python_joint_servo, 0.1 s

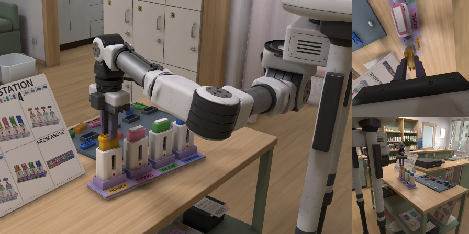R joints -85 96 81 114 -99 -96 81, 633 205 161, 0 1 -100, -93 37 0, 21. Torso joints 668. Base. Camera 18 1185 702, 37 -84 -39, -91 -42 5
arm.servo_j([-1.482, 1.673, 1.406, 1.993, -1.723, -1.680, 1.422])
arm.gripper.move(0.021)
torso.move(0.668)
base.move(0.000, 0.000, 0.000)

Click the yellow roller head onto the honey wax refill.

arm.servo_j([-1.482, 1.673, 1.409, 1.994, -1.721, -1.680, 1.422])
arm.gripper.move(0.035)
